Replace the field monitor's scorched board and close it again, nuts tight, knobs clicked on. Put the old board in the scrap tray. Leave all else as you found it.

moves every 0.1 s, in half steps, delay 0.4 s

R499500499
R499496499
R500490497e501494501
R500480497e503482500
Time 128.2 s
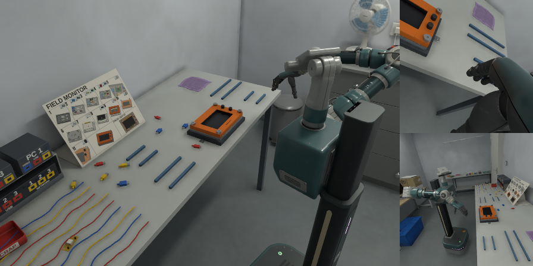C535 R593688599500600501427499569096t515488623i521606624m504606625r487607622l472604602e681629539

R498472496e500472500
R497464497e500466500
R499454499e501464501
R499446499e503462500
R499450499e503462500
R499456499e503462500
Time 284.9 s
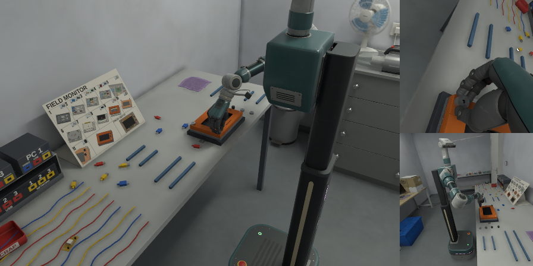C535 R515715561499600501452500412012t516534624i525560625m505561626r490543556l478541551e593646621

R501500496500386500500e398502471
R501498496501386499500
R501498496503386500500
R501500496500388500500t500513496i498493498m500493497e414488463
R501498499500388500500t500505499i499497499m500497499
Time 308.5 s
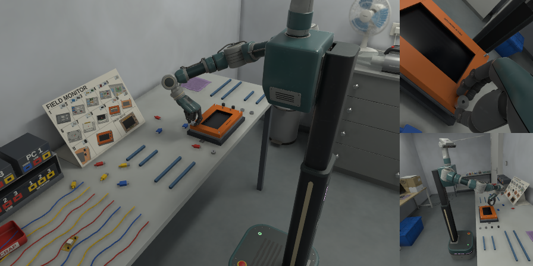C535 R484715578499600499582500443020t514529624i525564626m506565625r490542556l478542551e538643599

R501500499500614503500l500499503e602516546
R501500499501614501500l500498505
R501498496499606501500r500500502l500499504
R503498494500596503500r500500502l501499503
R500498494500590503500r500500502
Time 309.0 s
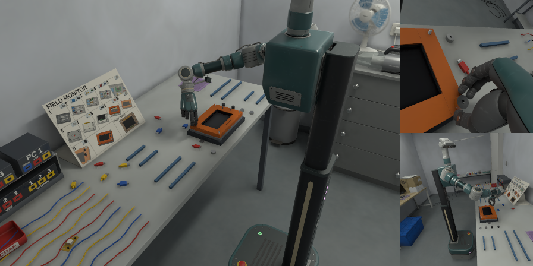C535 R485715579499600500494500400024t515527624i524567625m506567625r490541561l479540555e561649612

R501498493500588503500r500500502l500500501e558526497
R501498493499586501500r500500502l500500501e557562471
R501498493500590500500e553594440
R498498496501598501500e538600424
R500500497501606501500
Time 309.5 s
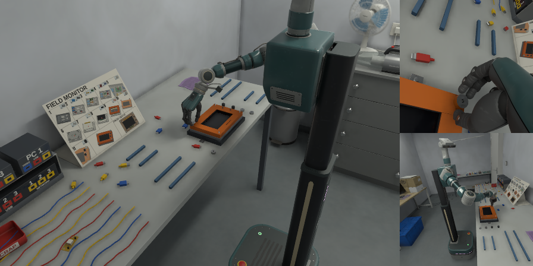C535 R485715579500600500414500448024t515527624i524567625m506567625r490541565l479539559e580651617

R501498499501612501500
R500498497501614499500
R498498496501614499500
R500500497501614499500e434548400
R500500497501614499500
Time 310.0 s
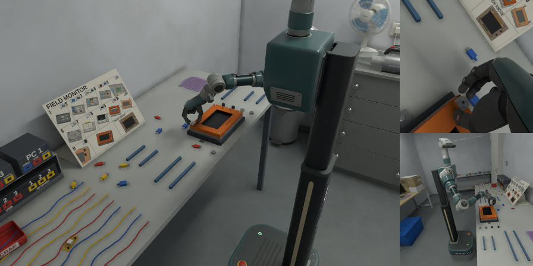C535 R485715579500600500404500528024t515527624i524567625m506567625r490541566l479539560e588674598

R501500496501614499500t500504500i500496500m500495500e414516417
R500500494501614499500
R500498494503588497500t500504500i500496500m500495500
R501498493500544497500t500499500i500496500m500495500
Ri500496500m500499500
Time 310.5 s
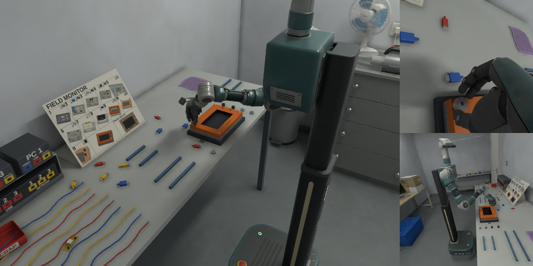C535 R485715579499600499485501599020t515529624i524565625m506564625r490541566l479539560e572685573

Ri500496500
Ri500495500
R500500494501500499500t501506499i499498499m500495498l500500499
Rt501513497i498495498m500492497r500500497l500500497
Rt502518495i498493497m499490496l501500497
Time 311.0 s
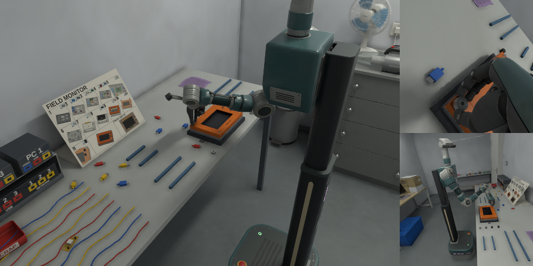C535 R486715579500600499515501599017t515528624i524560626m506562626r490541566l479539560e563685564

R501500496500498500500t501515495i499492497r500500497
R501500499500468500500t501515495i499491497m499490496r500500497l501501498
R503502500500424500500l500500498
R503502500500394500500m500489496r500500497l500500498e580492588
R504502498500386500500i498493498m500490496r499500497l500500498
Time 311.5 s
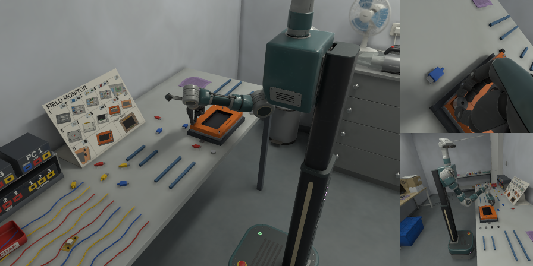C535 R485715578501600500515500599012t515533624i524559625m506560625r490540563l479539557e562685564

R503502497500386500500
R503502497500386500500r500501497l500501498e567454601
R501502499500386500500
R503504500500386500500
R503504500500392500500t498514495r500501499l500501499
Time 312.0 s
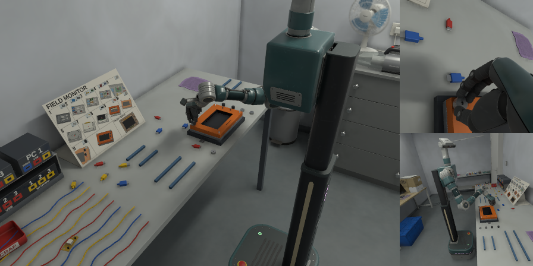C535 R485715579500600500434500575011t517533624i524559625m505559625r490540559l479540553e581682585

R503504500500398500500
R503504500500402500500
R503504500500406500500r499501499e464424554
R501504501500408500500e449428543
R502504504500408500500
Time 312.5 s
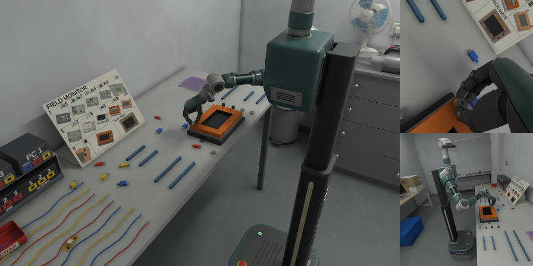C535 R485714579500600501401500485011t516533623i524558625m505559625r490542556l478541551e587665608

R500504503500408500500
R500504503500402500500
R499504501501394499500
R499504501501388499500
R499504501501386499500
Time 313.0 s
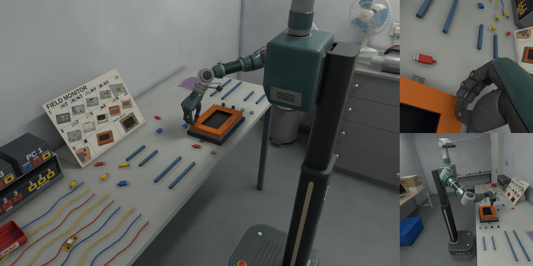C535 R485714579499600500445500416011t516533623i524558625m505559625r490543556l478542551e575652615

R497504500501386499500
R499502499501386499500t498514496e403472448
R499502499501386499500
R499502499501386499500
R498502496501386499500t499507498i499496499m501495498e445476460
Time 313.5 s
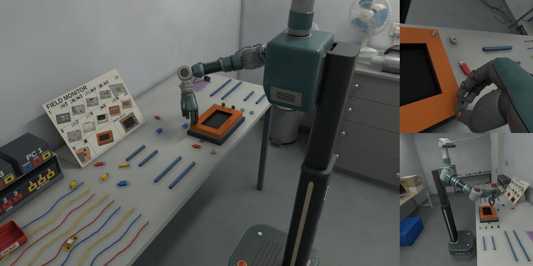C535 R485714578498600499541500409011t516533623i524559625m505559625r490543556l478542551e550649605

R498504496501386499500t500500499i500499500m500499500e452462472
Rt500499500i500501500m500501500
R500502497500522500500t499499500i500502500m499502500
R500502500500588500500t499498500m500502500
R501500501500610500500t500497500i499502500m500503500e539518531
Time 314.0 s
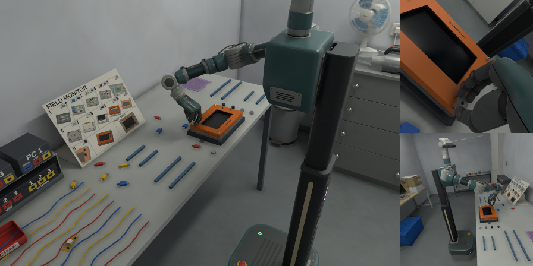C535 R485714578500600499600500495013t516531623i524560626m505560626r490543556l478542551e534641595

R503500497500612500500t500497500i499503500m500503500
R501498496500612500500t500499500i499503499m500503499
R501498499500614503500i500503499m500503499r500499501l500499501
R503498500500614503500r501497503l500499504
R504498498499612501500t500499500m501501500r500498506l500499503
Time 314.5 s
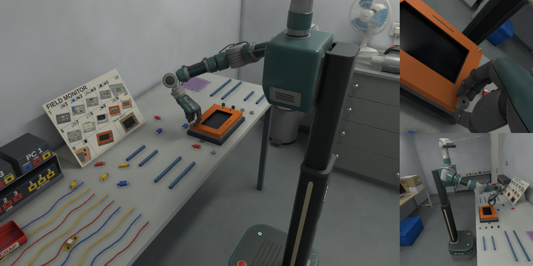C535 R485715578500600499566499425021t515528624i523564626m505564626r490543556l478542551e541644601

R503498497500612500500t500499501l501499505
R501498496501608501500r500500503l501499504e592502534
R501498496500598503500r500500502l501499504
R501500496500592503500r500500502l500500502e570508513
R500500494500590503500r500500502e565534492
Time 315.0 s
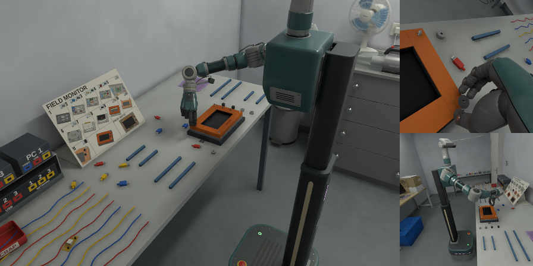C535 R485714579500600500469500405024t515527624i523567625m506567625r490540562l478540556e565650613

R500498492500590503500r500500502l500500501e561564470
R500498492501592501500r500500502e555590441
R501498496500598500500e540592428
R500498500501604501500
R499500499501608501500
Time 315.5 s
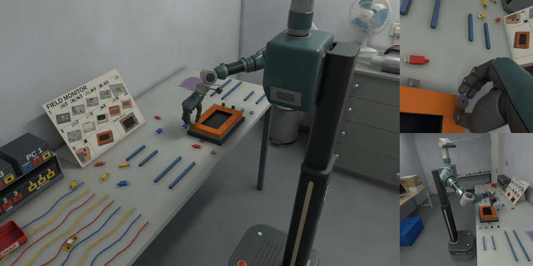C535 R485715579500600500408500460024t515527625i523567625m506567625r490540565l478539559e584656614

R498500496503612500500
R500498497501614499500
R500498497501614499500e437550400
R501500496501614499500e423534407
R498498496501614499500t500505500i500497501m500496501e412518415
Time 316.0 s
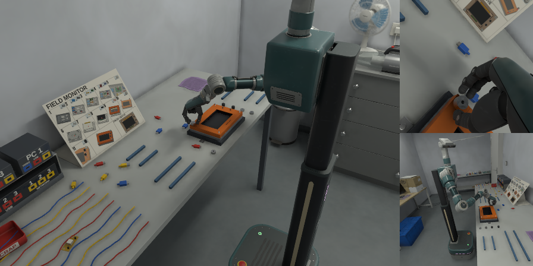C535 R485715579500600500410500543024t515527625i523567625m506567625r490540566l478539560e587678593

R498498496501614499500
R500498494503596497500t500505500i500496500m500495500
R501496493503554497500t500500499i500494499m500494499
Ri500494500m500494500
R503498497t500502500i500499500m500498499
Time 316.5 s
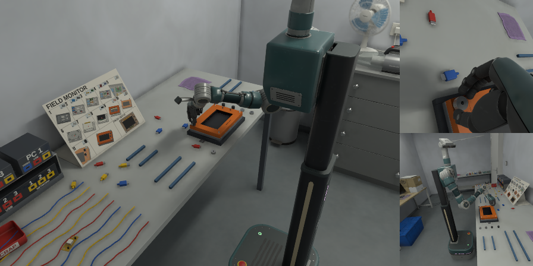C535 R485715579499600499491501600020t515529625i523565626m506564626r490540566l478539560e568686569

Rt501510498i499498498m500496497r500500499l501500499
R501500496500482500500t501516496i499495497m500494496r500500497l501500497
R500500497500442500500t501513496e543500551
R501500499500404500500t501511497r500500497l501500497
R503500500501388499500r500500497
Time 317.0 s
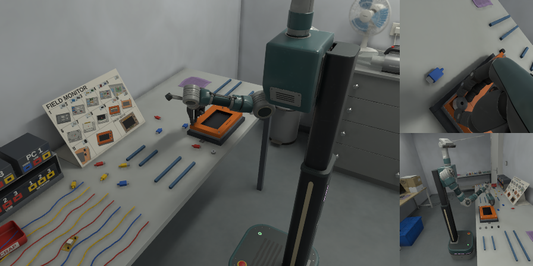C535 R486715579500600500515500599014t515531624i524561625m506561625r490540566l479539560e563686563

R501500499501388499500t500512496i499493498m500493497l500500498e578474598
R501502499500388500500t499515495i498492498r500500497l500500498
R501502499499386499500t499516495m500492497l500500498
R501502499500386500500r500501497l500501498
R501502499499390501500i499491497l500501498
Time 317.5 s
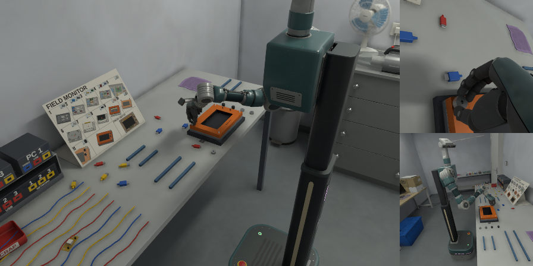C535 R486715579501600501440500580013t516533624i524561625m506560625r490540561l479539555e579683582

R501502499497396500500
R501502499499400499500
R501502496500404500500r500501499l500501499e468428558
R501502499500408500500e454424550
R500502500499410499500
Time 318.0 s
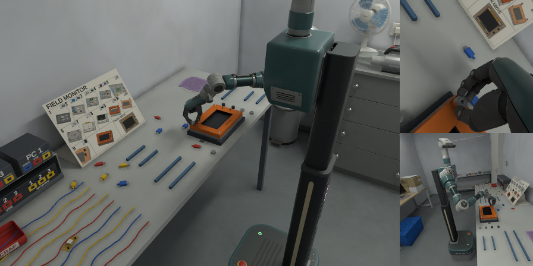C535 R485715579500600501400500492012t515534624i524561625m506561625r490540557l479540552e588667606

R500502500499408499500t502516494r499502499l500501499
R500502500500404500500
R501502499500396500500
R500502497499390499500
R500502497500386497500
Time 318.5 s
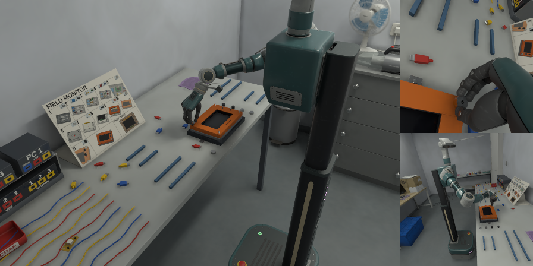C535 R485714579499600501440500420012t515534624i524560625m506561625r490542556l478542551e576653615

R500502497501386499500e394476456
R500502497501386499500
R500502497501386499500
R500502497501386499500
R500502497503386497500t501511497i498494498m500494498e436474454
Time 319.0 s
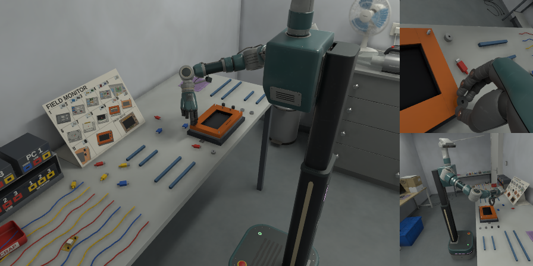C535 R485714579498600499542500409012t515534624i524560625m506561625r490543556l478542551e552650606

R501500496503384497500t500503499i500498499m500498499e445460468
R501500499501406499500t500499500i500501500m500501500
R501502499501486499500i500501500m500502500
R501502499501566499500t500499500i500502500m500502500e513510507
R503500500500606500500t500498500i500503500m500503500
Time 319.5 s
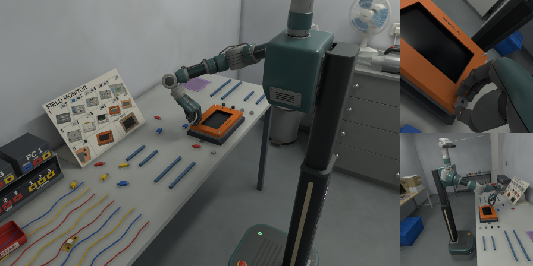C535 R485714578499600498599501489014t516532624i525561625m506561625r490543556l478542551e534642596

R503498500500614500500t500497500i500503500m500503500
R501498499500614500500
R500498497500614500500t500499500m500502500r500499502l500499501
R501498496500614500500t500499500i500501500
R503498497500614500500i499501500r500498506l500499504e598518547
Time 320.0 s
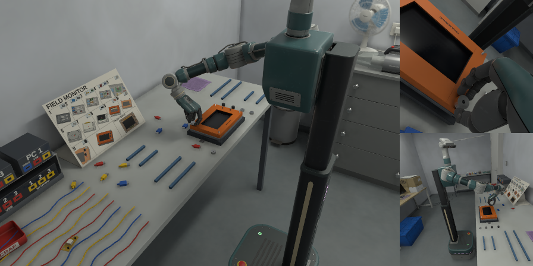C535 R485715579499600499579500438020t515529624i525565625m506565625r490543556l478542551e540644600

R501498499500614503500r500499504l501498506
R500496497500612503500r501497504
R501496496499604501500r500498503l500500503
R500496494499596501500r500499503l500500502
R500498494500590503500e565520503
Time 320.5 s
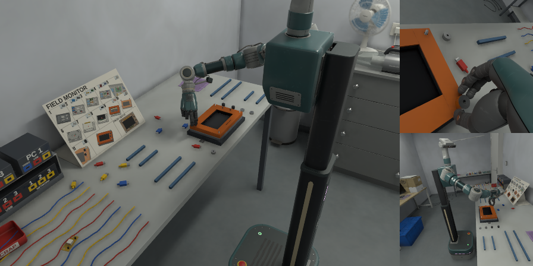C535 R485715579499600500488500401024t515528624i524566625m506567625r490541561l478540555e563650612

R498498493500588503500l501500501e561550478
R500498494499590501500r500501501l501500501e554566463
R501498496500594500500r500501501
R500500497500596500500r500501501
R498498496501600501500
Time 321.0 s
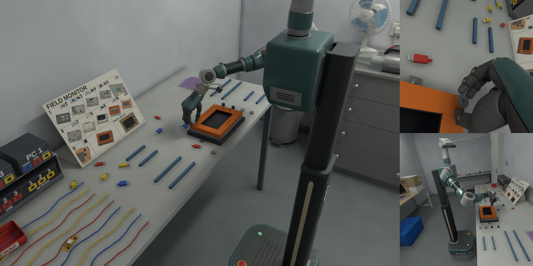C535 R485715579500600501416500446024t515528624i524566625m506567625r490539565l478540559e583655614

R498498496503606500500
R500498497503612500500
R500500497500614500500
R500500497500616500500e433550402
R500500497501614499500m500499500
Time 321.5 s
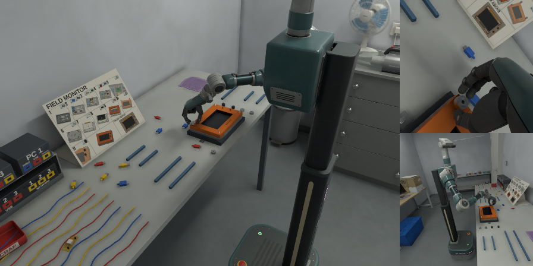C535 R485715579500600500409500541024t515528624i524566625m506567625r490540566l479540559e587672600

R500500497503614497500t500503500i500496500m500495500
R500500494500612497500
R501498493500580497500t500499500i500496500m500495500
R503498494500536497500i500496500m500495500e468498462
Ri500496500m500499499
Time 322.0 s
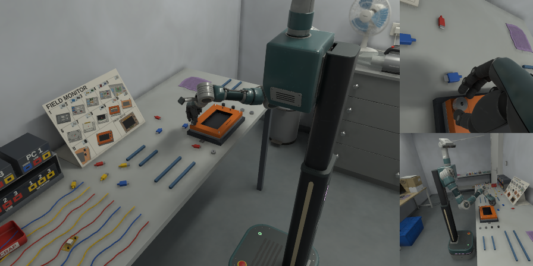C535 R485715579499600500489500599021t515528624i524564625m506564625r490540566l479540559e571685574

Ri500496500
R500500494501500499500t501502500i500499500m500498499
Rt501509499i499497499m500494499r500500499l500500499
Rt502515496i498494497m499491497r500500497l500500497
Rt501516495i498492497m499491496
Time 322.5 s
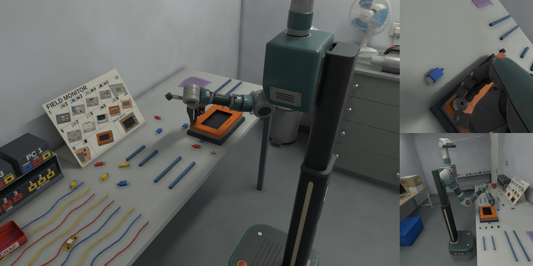C535 R486715579500600499515501599019t515527624i524560626m506561625r490540566l479540559e563685564

Rt501515495i499491497m499490496r500500497l501500497
Rt501514496r500500497
Rl501501498
Rr500500497l500500498
Rl500500498
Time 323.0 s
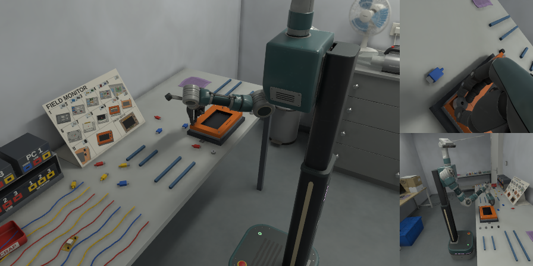C535 R486715579501600500515500599012t515532623i524559625m506559625r490540562l479540556e562685564

Rm500490496r500501497l500500498
R501500496500496500500
R501500496500458500500
R503502497500416500500t500514496r500501499l500501499
R503502497500392500500e582494588
R503502497500386500500
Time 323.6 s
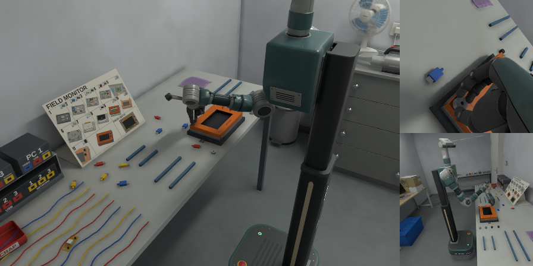C535 R486715579501600500514500599011t516532623i524559625m506559625r490541558l479540552e563685564

R503502497500386500500r499501499l500501499
R503502497500386500500e567450601
R503502497500386500500
R503504497500386500500
R504504498499392499500
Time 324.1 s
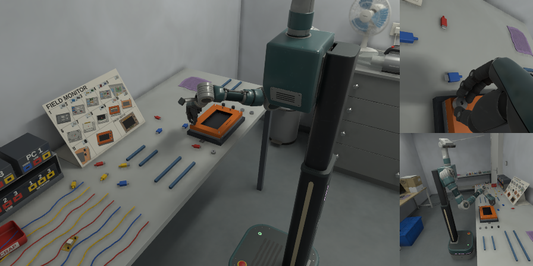C535 R485715579500600500439500579011t516532624i524559625m506558625r490541557l478541552e581682585

R504504498499398499500
R504504498500402500500
R504504498500406500500e461426554
R503504500500408500500e449434540
R503504503499408499500
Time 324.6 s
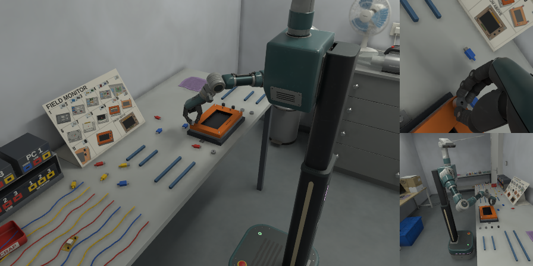C535 R485714579500600501402500482011t516532624i524559625m506558625r490542556l478542551e587664608

R501504501499406499500
R501504501500400500500t498514495m500490495r500501500
R501504501500392500500
R501504501501388499500
R500504500501386499500
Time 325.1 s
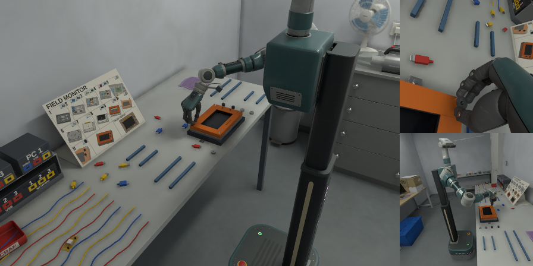C535 R485714579499600500441500419011t516532624i524559625m506558625r490542556l478542551e574652614

R500504500501386499500e398474451
R500502500501386499500
R499502501501386499500
R500502500501386499500t499513496i498493498m500491496
R499502499501386501500t499506498i499497499m500496498e445466465
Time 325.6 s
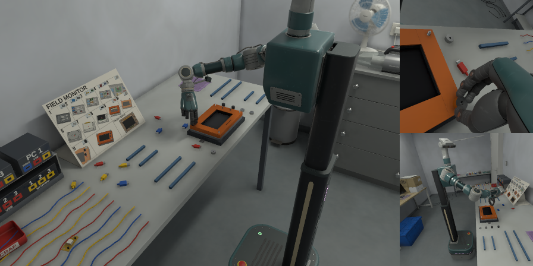C535 R485714578499600499535499406012t515532624i524559625m506558625r490543556l478542551e549649605

R499502499501388501500t500499500i500500499m499500500e455460478
R500502500501450499500t500499500i500501500m500501500
R500502500501538499500t500498500i500501500m500501500
R500502500500596500500t500498500i500502500m500502500
R501502499500612500500t500496500i500503500m500503500e542518534
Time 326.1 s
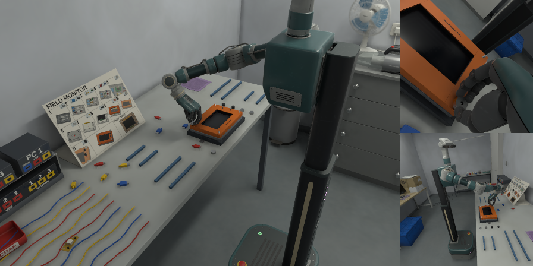C535 R485714578499600498600501491013t516531623i524560625m506560625r490543556l478542551e534641595

R501500499500612500500t500497500
R501498499500612500500t500499500m500502499
R503496497501614501500t500502500m500500499
R503498497501614501500t500501500i500502500m500502500r500499502l500499502
R503498497500612503500i499502500r500497504l500499503
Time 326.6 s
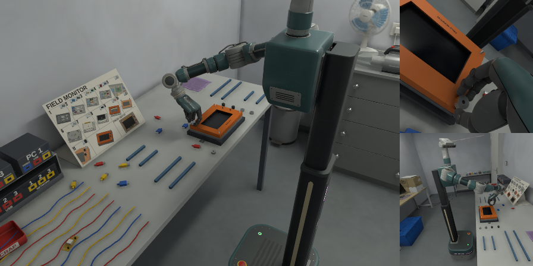C535 R485715578499600499570500429022t515527624i525564625m506564626r490543556l478542551e541645601

R501498499499612501500t500499501i499502500r500498506l501498506
R503498497499606501500m500501500r500499504l500499504
R501500496500596503500l500500503
R500500494500592503500r500500502l500500502e567508510
R501498493501592501500r500500502e565536489
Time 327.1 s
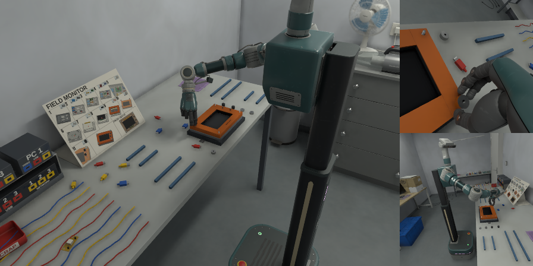C535 R485714579500600500485500401023t515528624i524566625m506566625r490541559l478541553e566650613

R501498493501592501500t500502500i500499500m500499500r500500503l501499502e561572461
R501498493500596503500t500506500i500495500m500495500e554596433
R501498496500600503500r500500502
R500498500501578501500t500505500i500495500m500495500
R500498500501538501500i500495500m501500500
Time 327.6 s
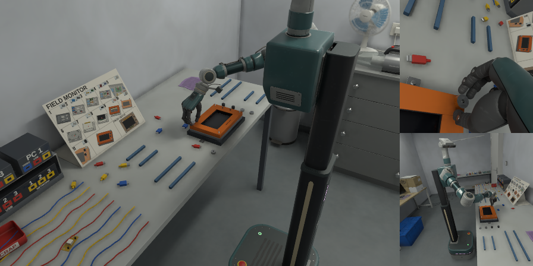C535 R485714579500600500410500456024t515527625i524566625m506566625r490540564l478540558e584658613

Rt500502499i500499500m500499499
R501500499501502499500t501510497i499497499m500496498r500500499l500500499
Rt501515495i499495497m500493497r500500497l501500497
Rt501511497i499495498m500495499
Rt501512496i499494498m500495498r500500497l501501497
